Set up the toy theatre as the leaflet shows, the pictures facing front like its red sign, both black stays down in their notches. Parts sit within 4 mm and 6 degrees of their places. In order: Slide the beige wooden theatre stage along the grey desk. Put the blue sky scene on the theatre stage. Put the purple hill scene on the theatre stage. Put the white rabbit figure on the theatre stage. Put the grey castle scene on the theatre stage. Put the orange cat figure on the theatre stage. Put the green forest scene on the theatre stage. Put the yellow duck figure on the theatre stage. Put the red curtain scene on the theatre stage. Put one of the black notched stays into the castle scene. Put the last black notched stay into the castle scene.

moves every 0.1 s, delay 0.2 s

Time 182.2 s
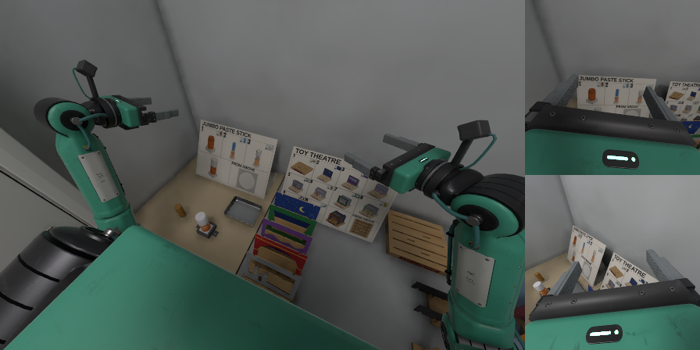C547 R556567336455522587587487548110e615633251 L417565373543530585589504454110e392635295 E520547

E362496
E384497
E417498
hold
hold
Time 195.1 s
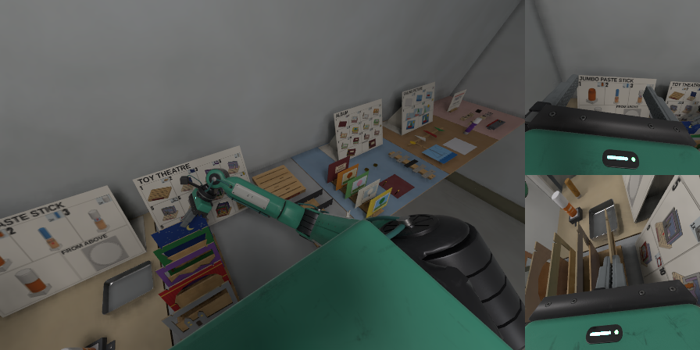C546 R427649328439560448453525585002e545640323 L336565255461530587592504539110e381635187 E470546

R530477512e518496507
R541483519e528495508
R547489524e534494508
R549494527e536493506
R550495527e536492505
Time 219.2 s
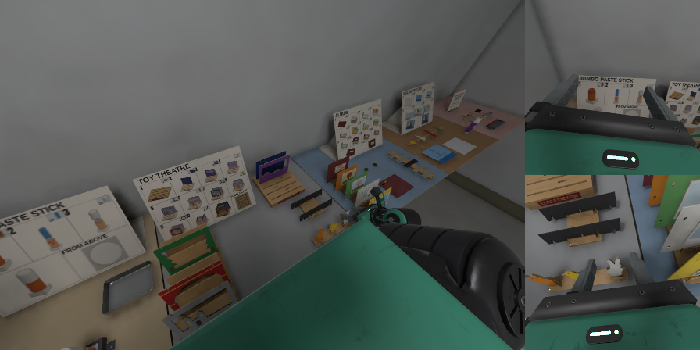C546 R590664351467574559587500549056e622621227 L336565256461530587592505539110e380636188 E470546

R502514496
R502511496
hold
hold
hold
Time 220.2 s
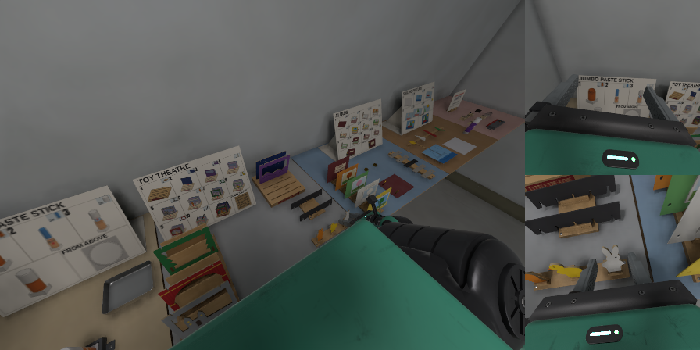C546 R590673350467574558587500550051e620623226 L336565256461530587592505539110e380636188 E470546

hold
R501500499500500500495
hold
R501500500500500500495
hold
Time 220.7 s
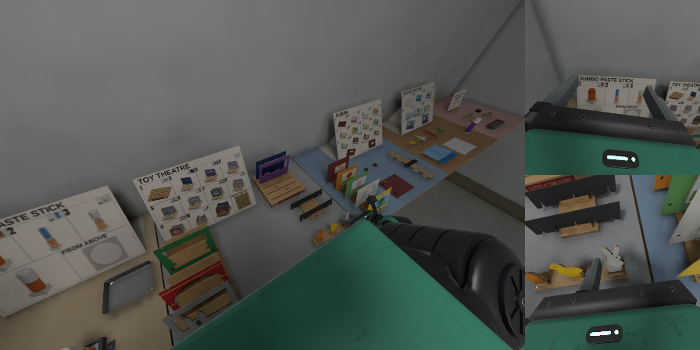C546 R590673350467574558587500550037e620623226 L336565256461530587592505539110e380636188 E470546

R500499499500500500495
R500499499
hold
hold
R500489502
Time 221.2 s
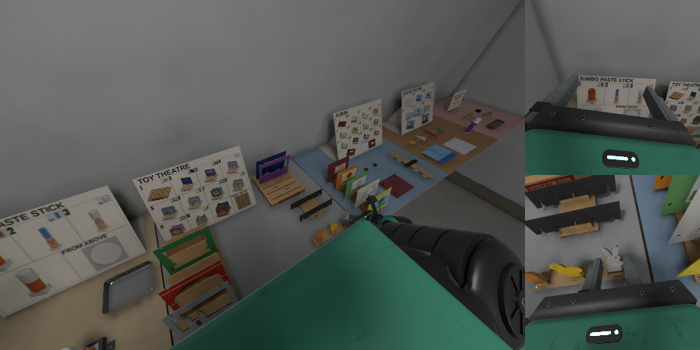C546 R590673350467574558587500550033e620623226 L336565256461530587592505539110e380636188 E470546

R498476504
R495463508
R491459513500501501500
R479469523501501502500
R466485532503500502500
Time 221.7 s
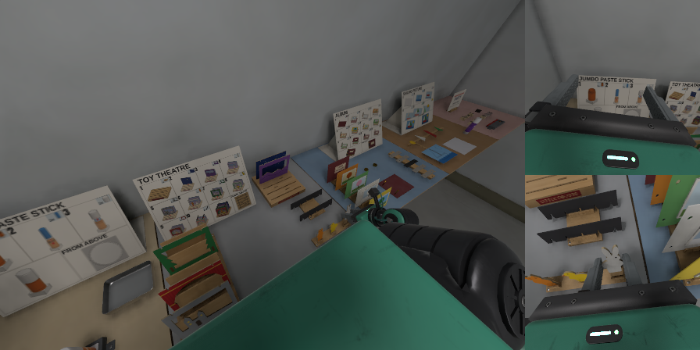C546 R589662352467574558587500550033e622621228 L336565256461530587592505539110e380636188 E470546

R458496538505500502500
R457499539505500503500
R456500538506500504500
R456500537506500503500
R456500537505500503500
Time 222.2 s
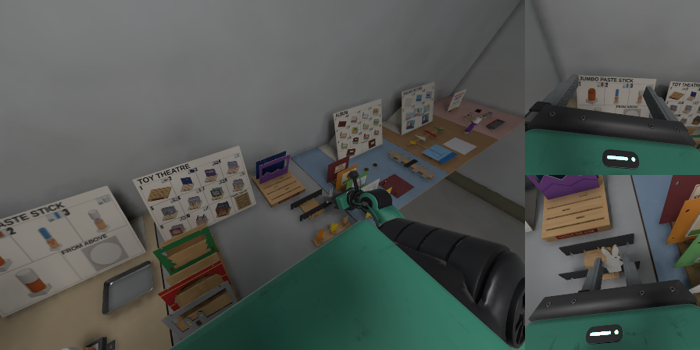C546 R570656370464569563587500549033e619632246 L336565256461530587592505539110e380636188 E470546

R457500537505500503500
R457500537506500503500
R457500537506500503500
R457500537505500503500
R459501537505500503500
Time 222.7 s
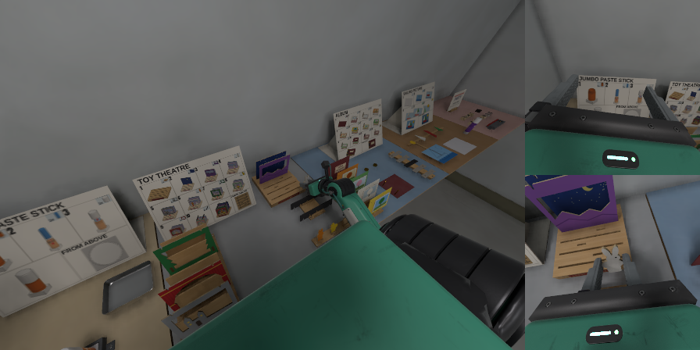C546 R547657390461560569587500549033e605645266 L336565256461530587592505539110e380635187 E470546

R464503536504500503500
R471506535
R478510532
R484513528
R491516518
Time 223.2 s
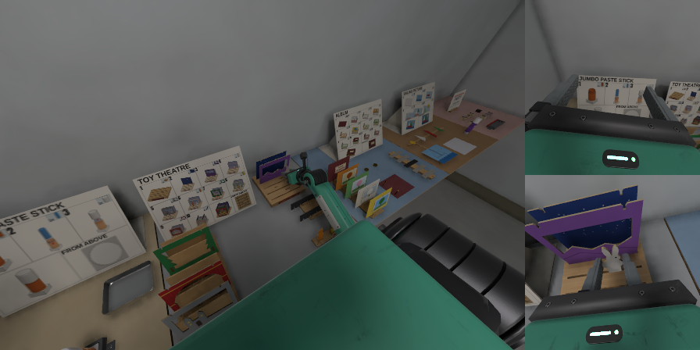C546 R529658409459554573587501549033e588651284 L336565256461530587592504539110e380636187 E470546

R496516508
R499510501
R501503499
hold
hold
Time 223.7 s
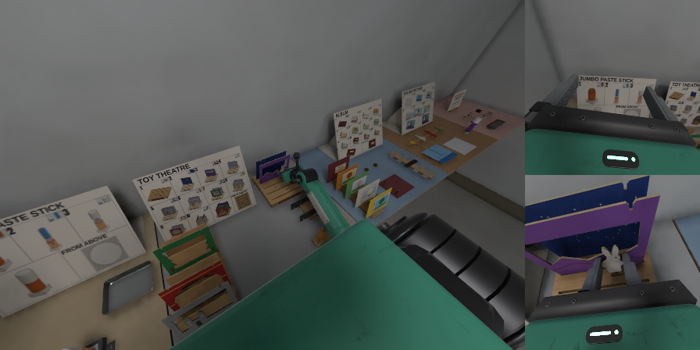C546 R525665416459554573587501549033e582651291 L336565256461530587592505539110e380636187 E470546

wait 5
R502501499
R502503499
R503504500501500500500
R502504500
hold
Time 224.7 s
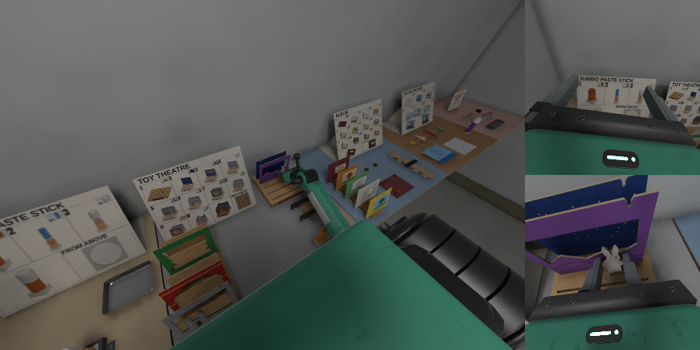C546 R525666416459555573587501549033e582651290 L336565256461530587592504539110e380636187 E470546

hold
hold
R501500499
R500502499
R500504499
R500505500
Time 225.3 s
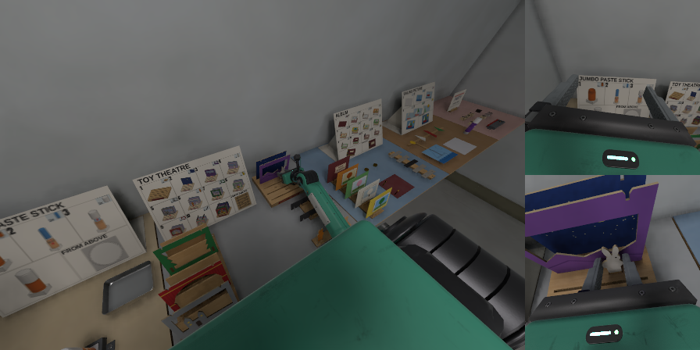C546 R526667416459554573587500549033e582652290 L336565256461530587592504539110e380636187 E470546

R501504500
R501504499
R501504499
R500505499
R500504500
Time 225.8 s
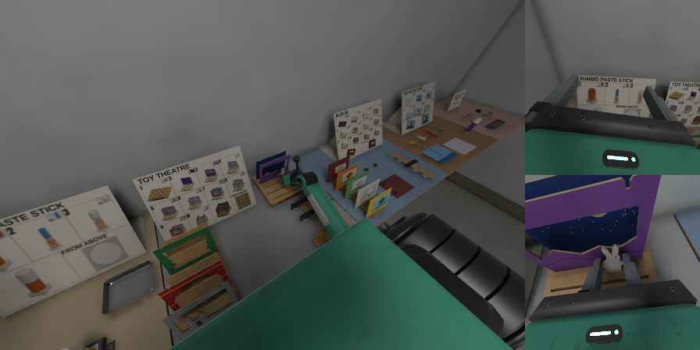C546 R526670416459554573587500549033e582652290 L336565256461530587592504539110e380635187 E470546

R501504500
R501504499
R501505499
hold
hold
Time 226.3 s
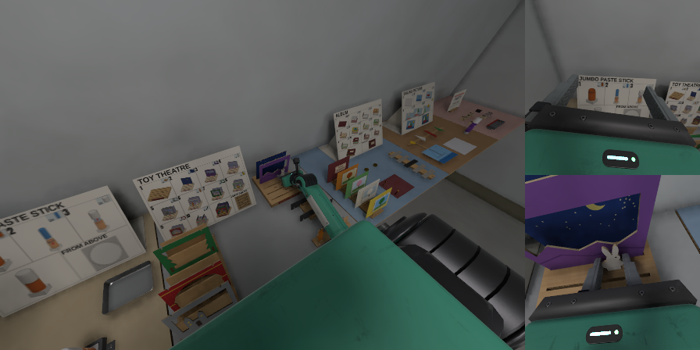C546 R526673416459554573587500549033e582652289 L336565256461530587592504539110e380636187 E470546

hold
R501502500499500500521
hold
R500500500500500500500
hold
R503495494
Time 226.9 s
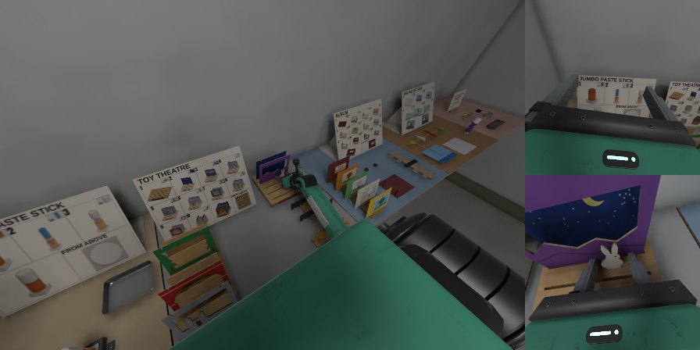C546 R526674416459554573587501549054e582652289 L336565256461530587592504539110e380636187 E470546

R508488487
R514479478
R518472469
R517468460500497500497
R511469454499493500500
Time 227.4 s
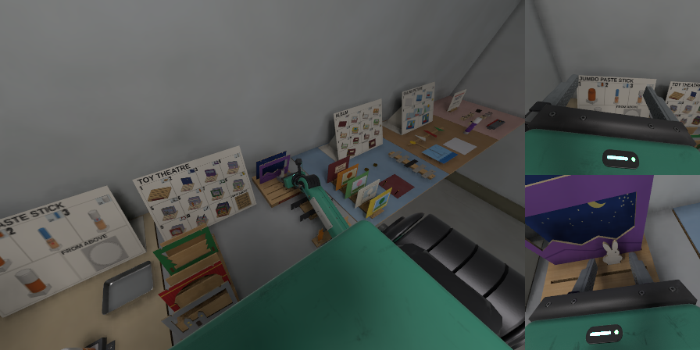C546 R528669411459554573587501549054e585652285 L336565256461530587592504539110e380636187 E470546

R501474451498489500500
R490480450497484500500
R481486450497481501500
R477490452496479501500
R477491453496479500495
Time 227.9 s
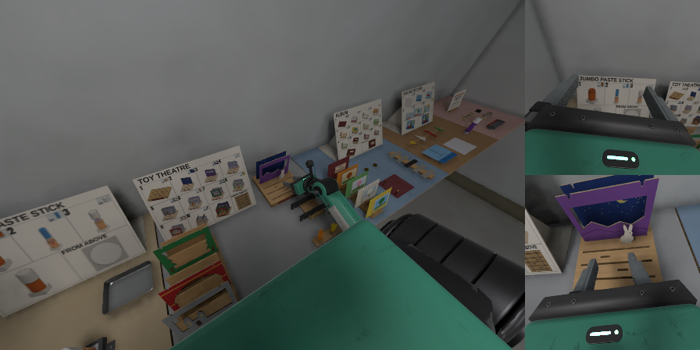C546 R531655388449556565579501561051e602646272 L336565256461530587592505539110e380636188 E470546

R477491453496479500500
R477492452496479500500
R478491452496480500500
R478491452496479500496
R478491452496479501500
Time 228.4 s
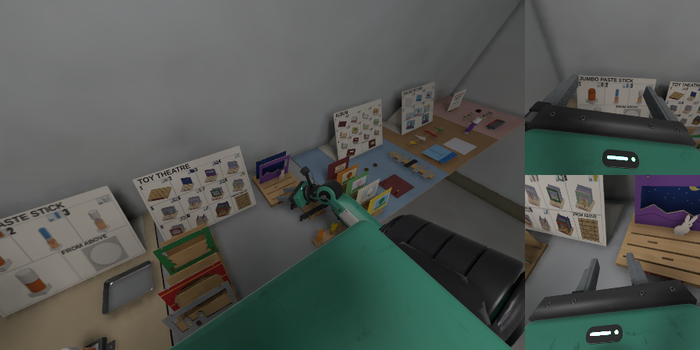C546 R520651366431559542556506583046e616637272 L336565256461530587592505539110e380636188 E470546

R478492452496479500500
R479491452496480500500
R479491452496479500496
R479491451496479500500
R480491452496479500497
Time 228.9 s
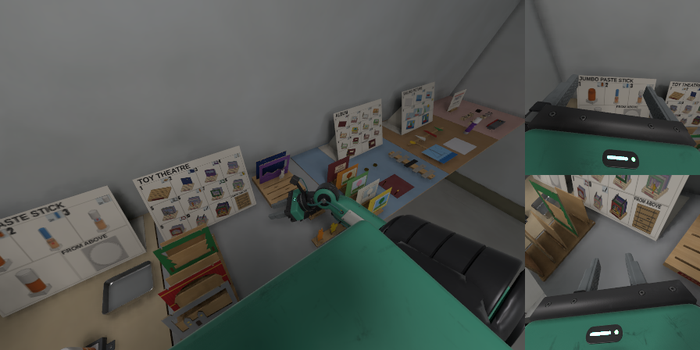C546 R509647341422562512523511597042e622630277 L336565256461530587592505539110e380636188 E470546

R480490452496480500500
R481490452496480500500
R481490452496479500500
R479491451496479500497
R476492450495480500500e467521519
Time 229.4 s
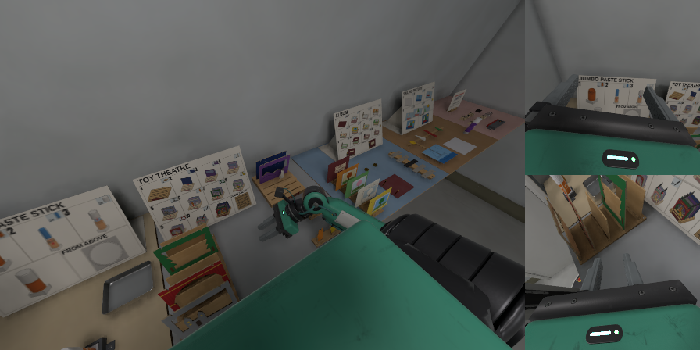C546 R497642314425562477485519597035e619630287 L336565256461530587592505539110e380636187 E470546

R471494452496483500500e458527514
R464497454497486500500e450530509
R460501460499491500500e448529504
R459504467e449527498
R464505475500499500500
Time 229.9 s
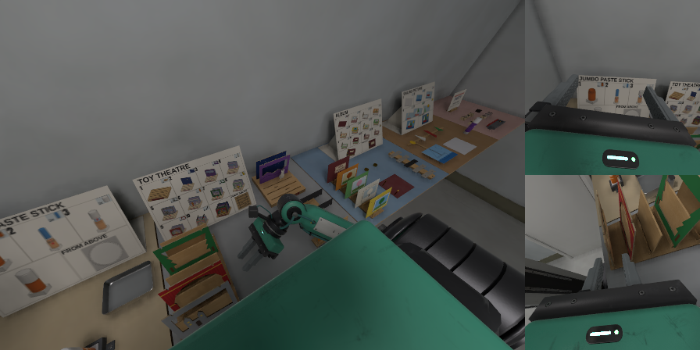C546 R485639292436560452458524587032e602641295 L336565256461530587592505539110e380635187 E470546

R473503482
R484502489
R494500495
hold
hold
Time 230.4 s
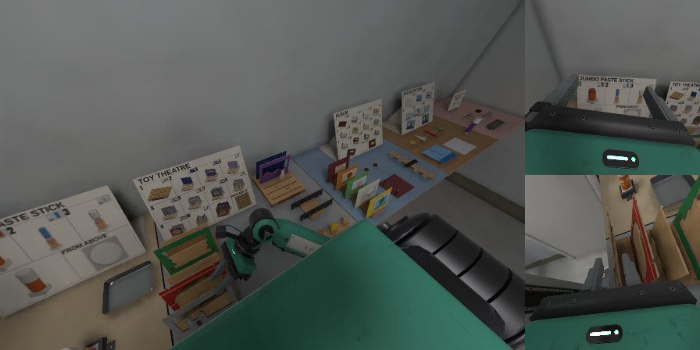C546 R467642278439560448453525584032e583650294 L336565256461530587592504539110e381635188 E470546

hold
R495505495
R489510489500500500496
R486513486
R488513488500500500487
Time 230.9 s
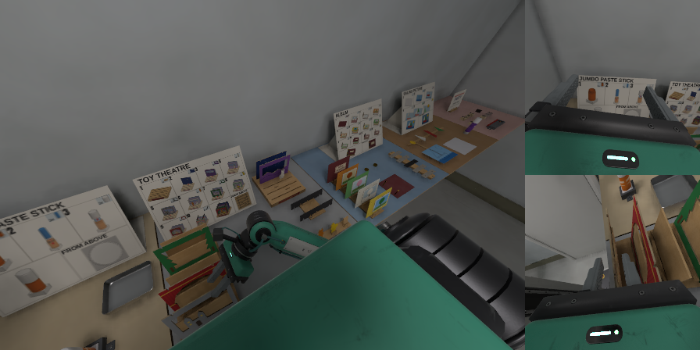C546 R465643276439560448453525585032e581651293 L336565256461530587592504539110e380635187 E470546

R491511490
R494507493
R497503496
hold
hold
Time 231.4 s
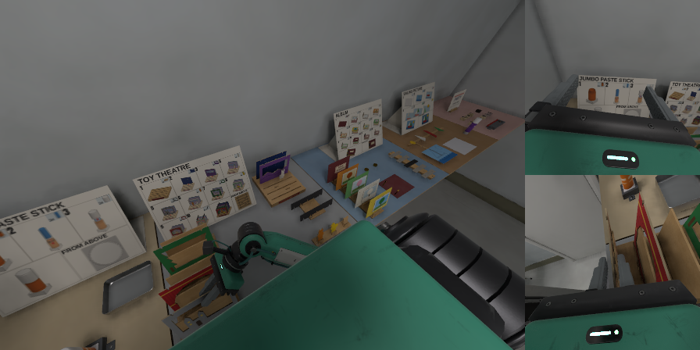C546 R459648271439560448453526584017e577653289 L336565256461530587592504539110e380635188 E470546

R501500500500500500482
hold
hold
hold
hold
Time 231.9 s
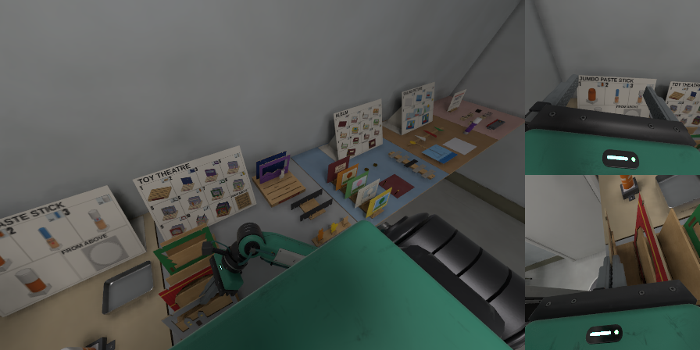C546 R459649271439560448453526584002e577654289 L336565256461530587592504539110e380635188 E470546

hold
R501489501
R504479503e493500505
R516475508
R530477513
R541483520
R547490524
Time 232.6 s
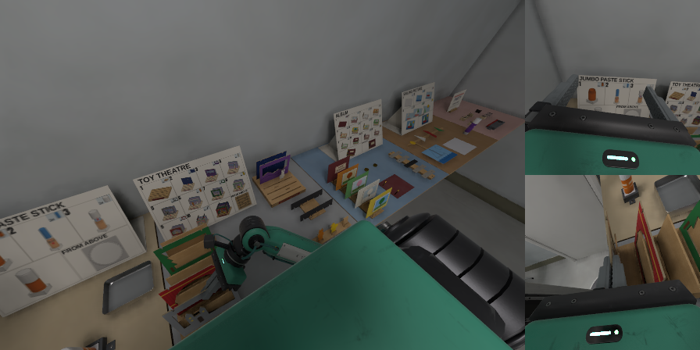C546 R463641273439560448453525585002e577653291 L336565256461530587592504539110e381636188 E470546

R549494526e554474506
R549495527e555470503
R549496527e555466501
R549496528e554462500
R547496530500500501500e549461498
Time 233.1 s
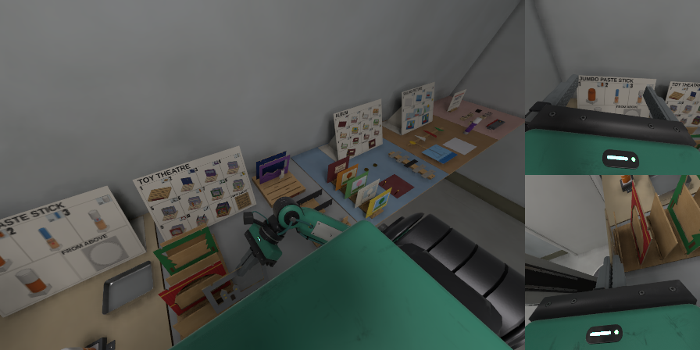C546 R484637285439560448453525584002e601641295 L336565256461530587592504539110e381636187 E470546

R545497533e542462497
R537497540501500501500e530469500
R529498546503500502500e517477505
R522499551504500502500e507486510
R518499553504500502500
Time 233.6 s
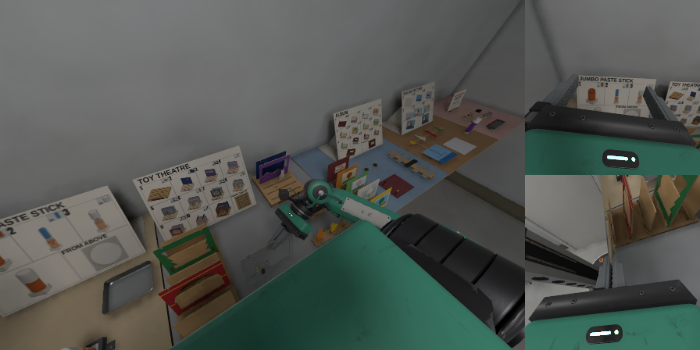C546 R507635302439560448452525584002e624622295 L336565256461530587592505539110e380636188 E470546

R515498554504500502500
R514498554505500502500
R514499553505500502500
R515499553504501503500
R515499553504501503500
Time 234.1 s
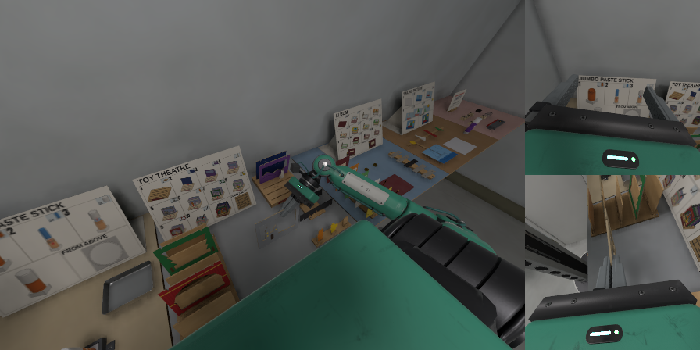C546 R517634332436561453451516586002e625617302 L336565256461530587592505539110e380636187 E470546

R515498553505500502500
R514498553505500502500
R514498552505500502500
R513499552504500502500
R512499552504500502500
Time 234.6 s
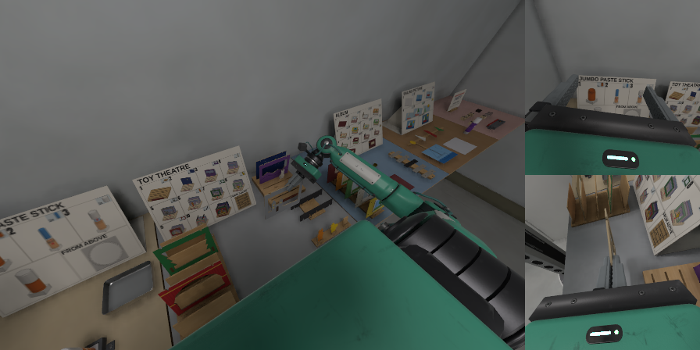C546 R524634360433561457451507587002e620615312 L336565256461530587592505539110e380635187 E470546

R507500554504500502500e472502529
R501501554e466501532
R493503553502500500500e460499535
R488504550e458496535
R487508542
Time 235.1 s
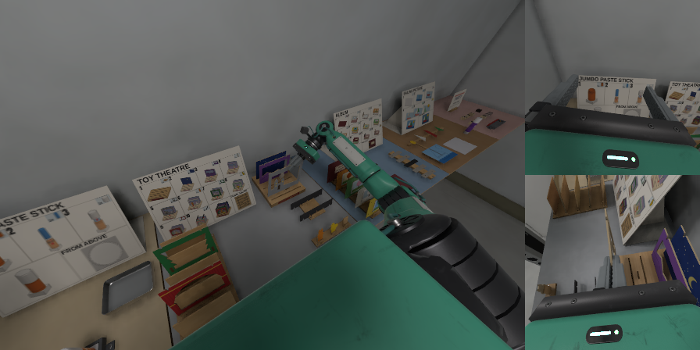C546 R528634389432561460450501587002e608615326 L336565256461530587592505539110e380636187 E470546

R489512532
R494515518
R498515506
R500510499
R500504498
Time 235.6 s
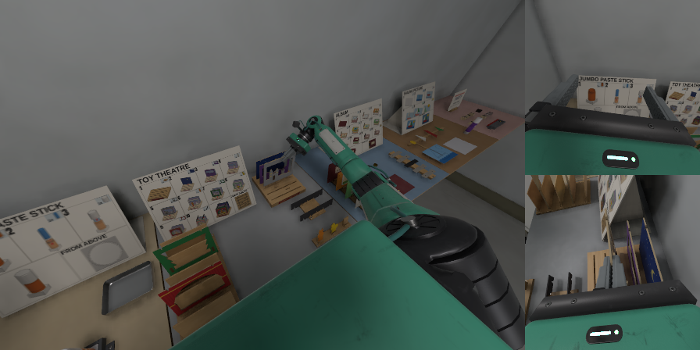C546 R524640406432562461450500587002e591613339 L336565255461530587592505539110e380635187 E470546

hold
hold
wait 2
R500498498
hold
hold
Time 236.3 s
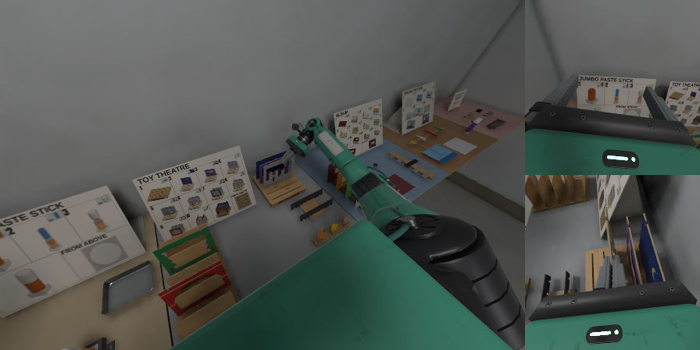C546 R523642406432562461451500587002e590613339 L336565255461530587592505539110e380635187 E470546

hold
R501502499
R501504500501501500500
hold
R501500499
hold
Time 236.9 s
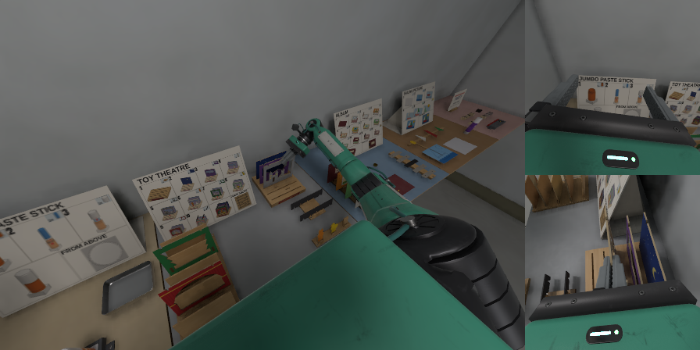C546 R523643406432562462451500587002e590614339 L336565255461530587592505539110e380635187 E470546

hold
R500500499
R500501499
R500503499
R500504499
R500504499
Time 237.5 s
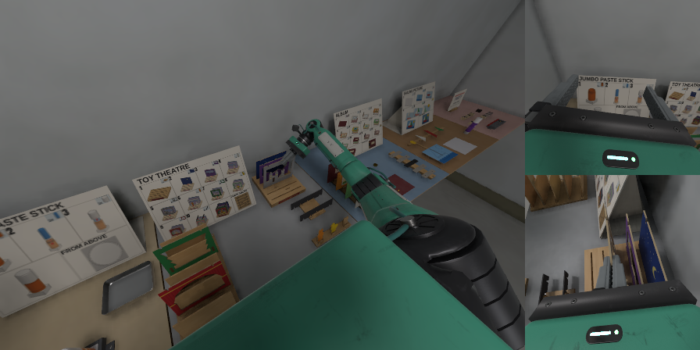C546 R523643406431562462451500587002e590614339 L336565255461530587592505539110e380635187 E470546

R500504499
R500504499
R500505499
R500504499
R500504499500500500500
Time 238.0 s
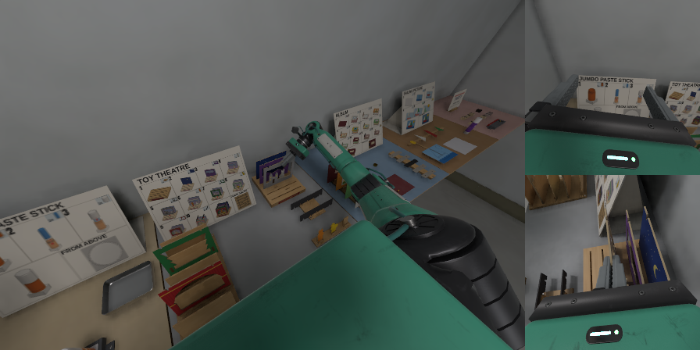C546 R523646406431562462451500587002e590615338 L336565255461530587592505539110e380635187 E470546

R500504499
R501504498
R501503498
hold
R500501499
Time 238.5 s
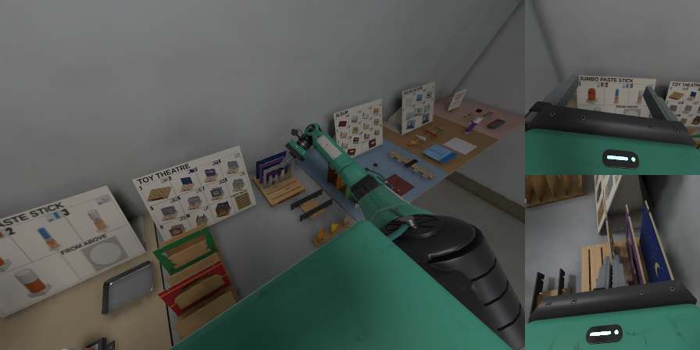C546 R523648406432562462451500587002e589615338 L336565255461530587592505539110e380635187 E470546

hold
hold
R501499499
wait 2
R500499499
hold
